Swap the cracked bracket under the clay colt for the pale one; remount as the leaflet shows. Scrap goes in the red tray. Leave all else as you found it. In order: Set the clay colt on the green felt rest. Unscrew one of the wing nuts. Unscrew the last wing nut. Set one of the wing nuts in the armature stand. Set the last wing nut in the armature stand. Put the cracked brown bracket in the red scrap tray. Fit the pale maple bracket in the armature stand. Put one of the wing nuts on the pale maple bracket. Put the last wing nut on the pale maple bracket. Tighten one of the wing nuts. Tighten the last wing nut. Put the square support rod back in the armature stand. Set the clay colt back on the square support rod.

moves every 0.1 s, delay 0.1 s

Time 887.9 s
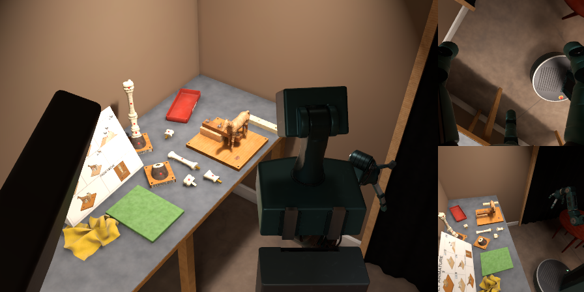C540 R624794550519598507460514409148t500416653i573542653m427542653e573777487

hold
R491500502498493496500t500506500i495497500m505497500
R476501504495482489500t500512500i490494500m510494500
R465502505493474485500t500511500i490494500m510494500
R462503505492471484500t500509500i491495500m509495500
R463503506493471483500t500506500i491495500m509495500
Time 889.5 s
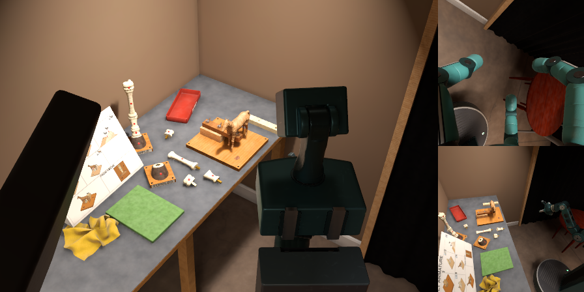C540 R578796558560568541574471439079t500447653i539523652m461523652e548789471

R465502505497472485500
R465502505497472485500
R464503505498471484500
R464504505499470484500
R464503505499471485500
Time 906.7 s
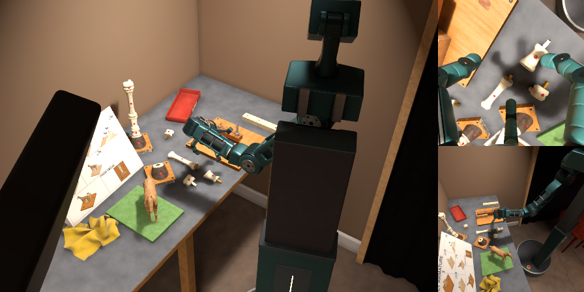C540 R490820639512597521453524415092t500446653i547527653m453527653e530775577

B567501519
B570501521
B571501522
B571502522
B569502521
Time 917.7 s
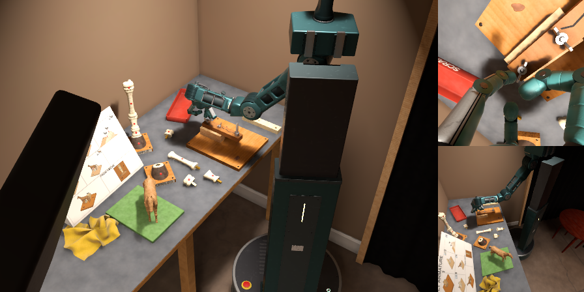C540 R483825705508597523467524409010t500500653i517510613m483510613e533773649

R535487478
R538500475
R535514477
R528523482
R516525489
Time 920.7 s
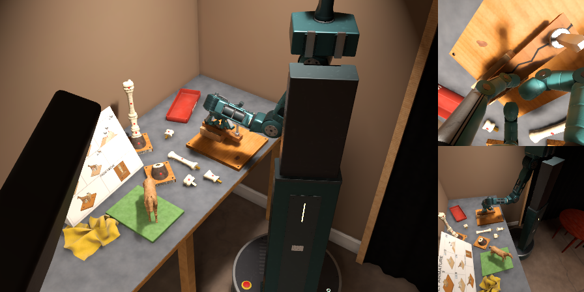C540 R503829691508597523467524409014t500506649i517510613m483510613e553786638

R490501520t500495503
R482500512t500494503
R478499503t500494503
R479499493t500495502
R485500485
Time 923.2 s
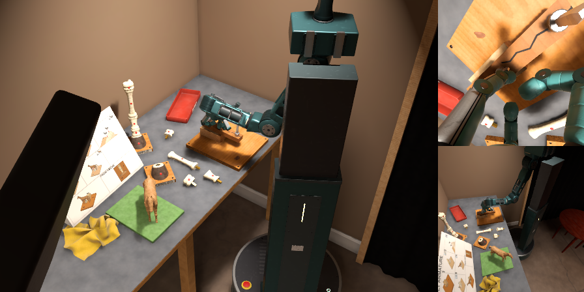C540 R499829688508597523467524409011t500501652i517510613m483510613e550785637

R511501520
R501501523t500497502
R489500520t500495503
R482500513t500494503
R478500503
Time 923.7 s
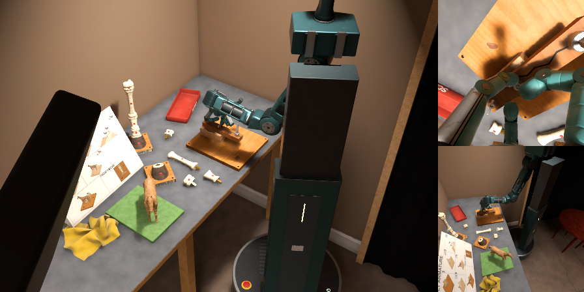C540 R501829697509597523467524409012t500503651i517510613m483510613e551785640

R479499493t500497501
R486499484
R494499480t500502499
R504500480
R512500483
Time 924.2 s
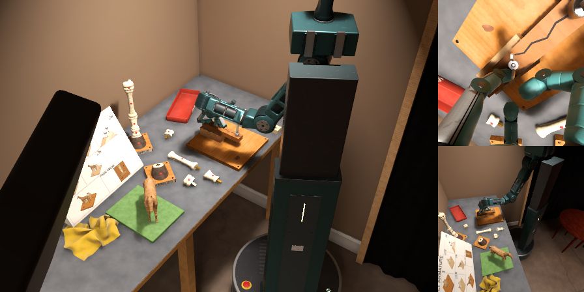C540 R494829691508597523467525409013t500495655i517510613m483510613e545782640

R519500490t500505498
R524500498t500506498
R522500508t500505498
R517501516
R506501522
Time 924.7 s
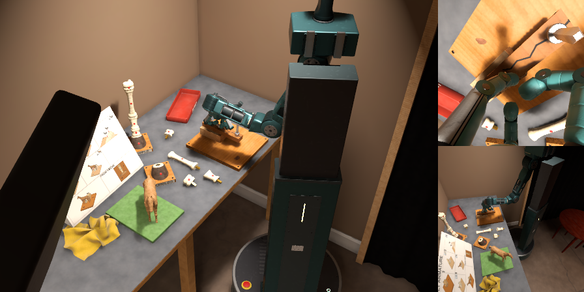C540 R502828690508597523467524409013t500505650i517510613m483510613e553786637

R496501522
R486501516t500496502
R481500507t500495502
R484500498
R490499494
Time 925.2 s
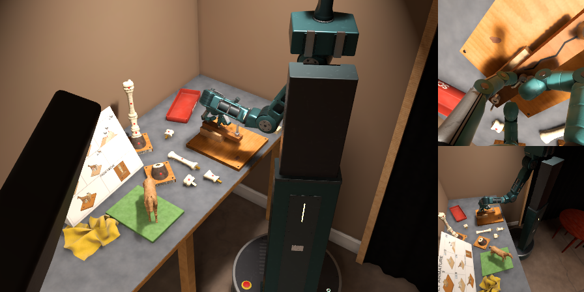C540 R497829697508597523467524409010t500501652i517510613m483510613e548783641

R496499495
hold
hold
hold
R501491501
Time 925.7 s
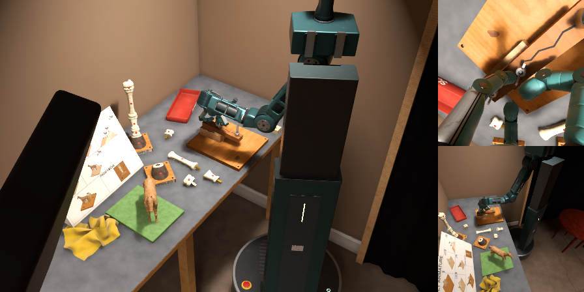C540 R496828696508597523467524409010t500500652i517510613m483510613e546782641

R502481502499499500500
R503475500496496501500
R504474497492492502500
R505476496489489502500
R505478495488488502500
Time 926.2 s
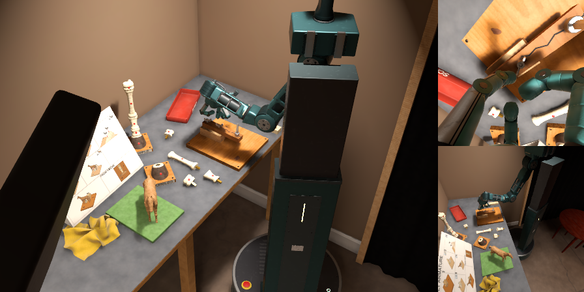C540 R497818695505599516474517405010t500500652i517510613m483510613e547783642

R504479495489487503500
R504481495490488503500
R503488497493492501500
R501495499497497500500
hold
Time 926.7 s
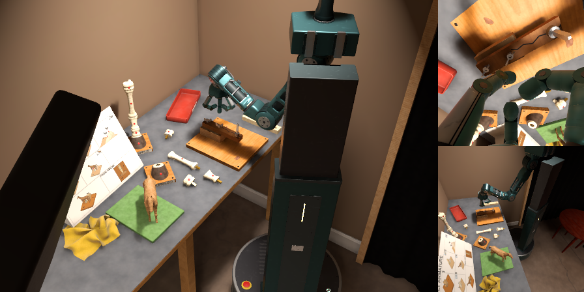C540 R499809692500600500492500400010t500500652i517510613m483510613e548783646

hold
Rt500496502i501500504m499500504
Rt500479507i508505521m492505521
Rt500447508i530517538m471517537
Rt500428500i544525535m456525534
Ri547527518m453527518
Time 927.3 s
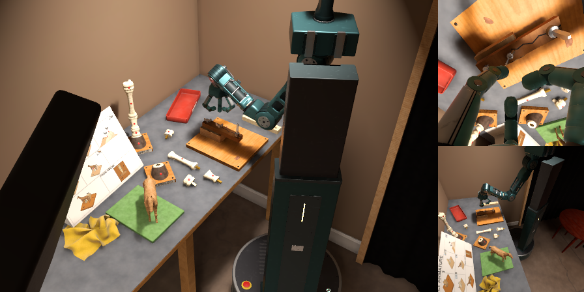C540 R498809692500600500492500400038t500477660i526515635m474515635e548782646

hold
Rt500485495m486508499
Rm496503499
hold
R501502500t500505499i495497500m505497500
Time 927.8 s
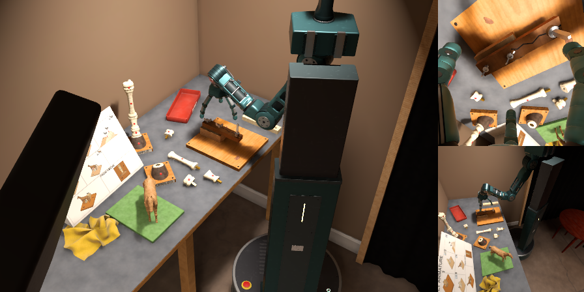C540 R498809692500600500492500400148t500417654i572542653m428542653e548782646

R500505500t500511500i490495500m510494500
R500507500500501500500t500512500i490494500m510494500
R500507500t500509499i491495499m509495499
R500507500t500506499i491495499m509495499
R500507500t500505500i491495500m509495500
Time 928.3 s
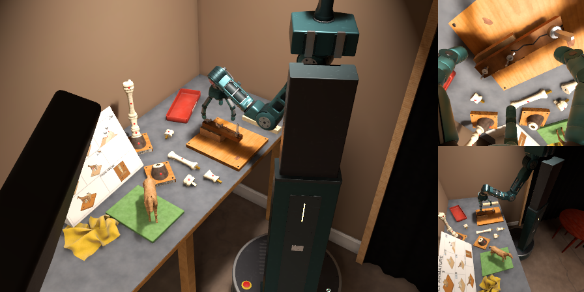C540 R499812692500600500491500400125t500429653i561535653m439535653e549783645

R500507500t500505500i490494500m510494500
R501508500500501500500t500507500i489494500m511494500
R501508500t500508500i490494500m510494500
R500507500t500509500i490494500m510494500
R500507500t500509500i490494496m510494496
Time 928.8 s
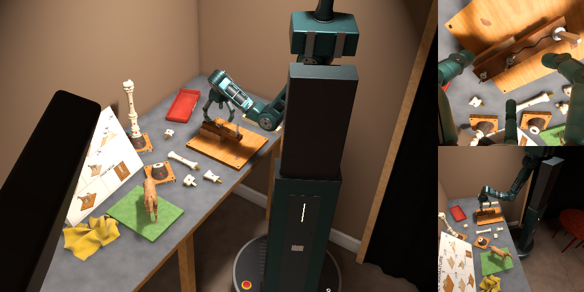C540 R499816692500600500490500400095t500439652i546527652m454527652e550783645

R500507499t500508500i490494492m510494492
R500508499500501500500t500508500i490494488m510494488
R500507500t500510498i489494488m511494488
R500507500t500512493i490494491m510494491
R500507500t500512490i491495496m509495496
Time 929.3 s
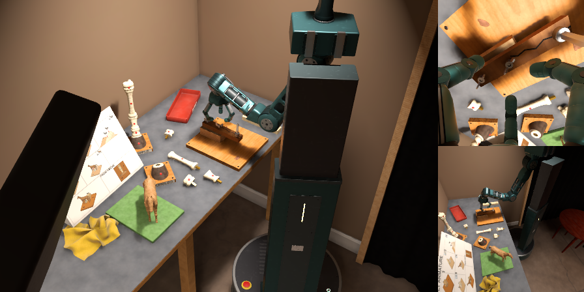C540 R499820692500600500489500401061t500452652i530517641m470517641e551784644

R500508500500501500500t500511487
R500508500t500512490
R500507500t500509494i498499500m502499500
R500507500t500507498
R501507500t500503501
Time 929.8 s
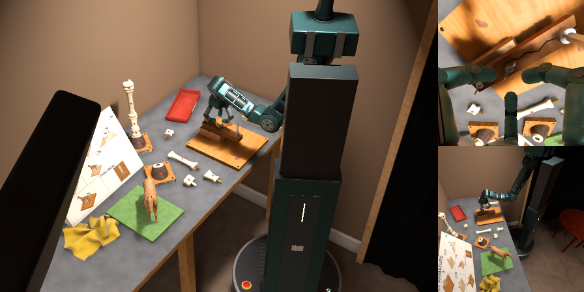C540 R498824692500600500488500401035t500471637i521512637m479512637e552784644

R501508500500501500500t500495502i497498498m503498498
R500506500t500502500i500500499m500500499
Ri501500500m499500500
hold
Rt500503499i498499501m502499501
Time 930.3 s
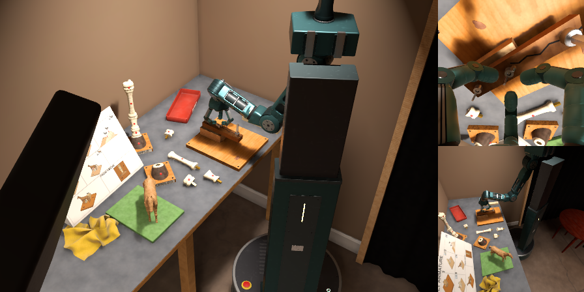C540 R499827692500600500487500401031t500474637i520511636m480511636e552785643

Ri499499500m501499500
Rt500503498i496498498m504498498
Rt500500499i499500500m501500500
Rt500502499i497498499m503498499
Rt500501501i500500501m500500501
R500501500t500501500i499499499m501499499
R500508500t500503499i496498498m504498498
R500515500t500501501i501500501m499500501
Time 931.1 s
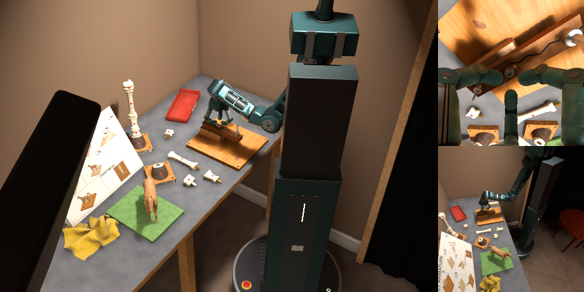C540 R498827692500600500487500401023t500479636i517510635m483510635e552785643

R501516500t500500501
R500512500
R500507500
hold
hold
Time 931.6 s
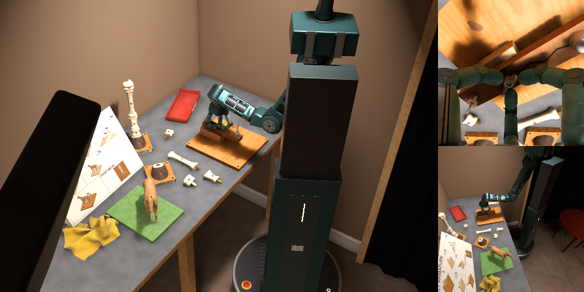C540 R498833692500600500487500401024t500480636i517510637m483510637e553785643

Rt500503500i497499500m503499500
Rt500505500i496497500m504497500
Rt500505500
Rt500504500i495497500m505497500
Rt500499500i495497500m505497500
hold
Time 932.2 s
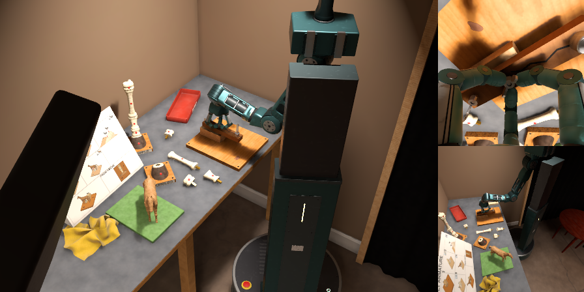C540 R499833692500600500487500401013t500484637i513507637m487507637e553785643

Ri500500499m505497500
Rt500502499i498499498m502499498
Rt500505498i496497497m503498497
Rt500505497i495497497m504498496
hold
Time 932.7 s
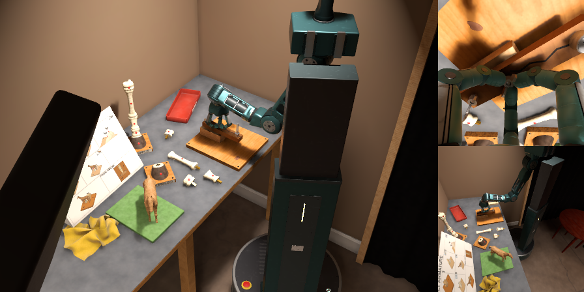C540 R498833692500600500487500401010t500483637i510506636m490506636e553785643

hold
R500497500t500504498i496497497
R500493500i496497497m504497497
R500487500i496497497
R502484501500501500500i496497497
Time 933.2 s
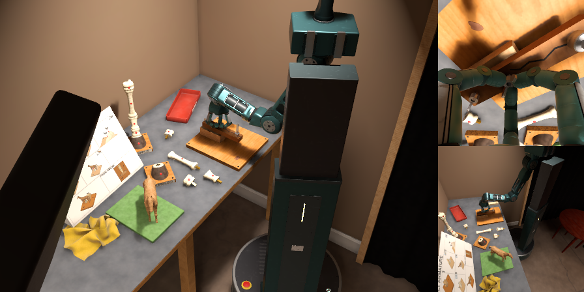C540 R499831692500600500487500401009t500484636i510506636m490506636e553785643

R510492508500507500500i496497497
R519503516500513500500t500505497i496496497m504497496
R525509520499516500500i496496497m504497496
R526509521500517500500i495496497m504497496
R525509521500517500500i495496497m504497497
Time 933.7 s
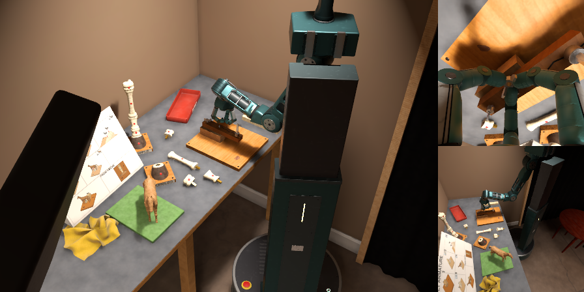C540 R506830699500600499470499405009t500484636i510506636m490506636e554785645

R525510520500517500500i495496497m505496497
R523515518500516500500i495496497m505496497
R520521516501514499500i495496496m505496496
R513530511501509499500i495496496m505496496
R506535505i495495496m505496496
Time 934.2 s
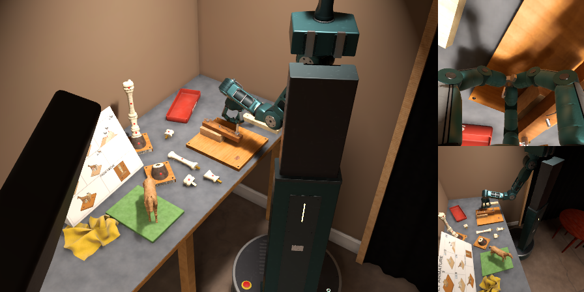C540 R518839708500600500445500417009t500484636i510506636m491505636e557785649

R501530500500501500500i495495496m505496496
R500520499i495495496m505496496
R499509500i495495496m505496496
R500503500t500506497i495495496m505496496
Ri495495496m505496496
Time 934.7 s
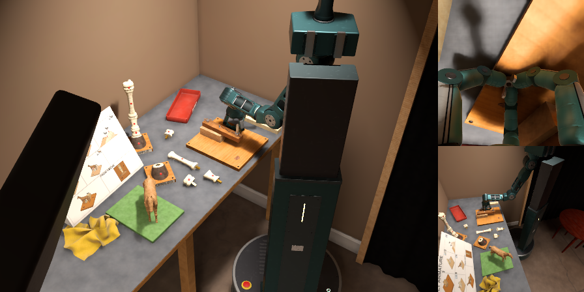C540 R519850709500600500443500418009t500484636i510506636m491505636e557785650

Ri495495496m505496496
Rt500504498i497496497m504497497
Rt500501499i499499499m501499499
Rt500499500i501500500m499500500
Rt500499500m499501500
Rt500498500i502501500m498501500
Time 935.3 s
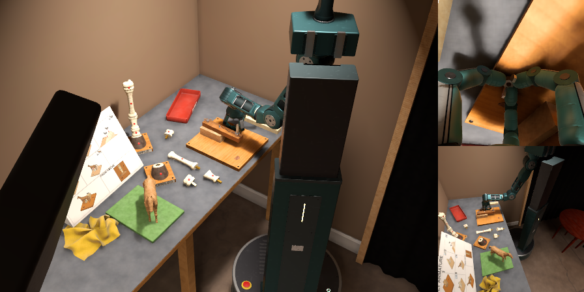C540 R519850709500600500443500418010t500483636i510506636m490506636e557785650

Rt500498500i502501500m498501500
Rt500495500i506504500m494503500
Rm494504500
Ri505503500
Rt500498500
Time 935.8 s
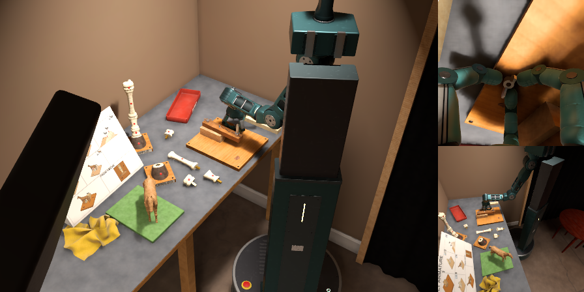C540 R519850709500600500443500418023t500478636i516509636m484509636e557785650

R500498500t500499500
R500484500
R499468500t500501500
R497459499500499500500t500503500
R492460498500496500500
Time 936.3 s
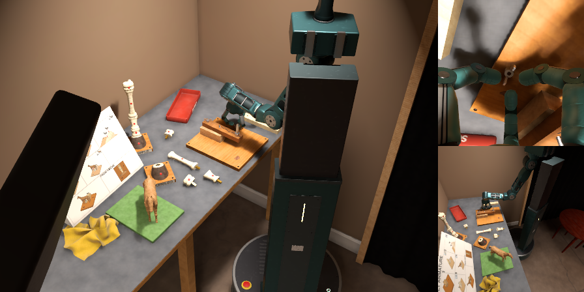C540 R518841709500600500443500418026t500477636i518510636m482510636e557785649

R480469496500491500500
R468479494499486500500
R462486492499483500500
R461487492500483500500
R462488492500483500500
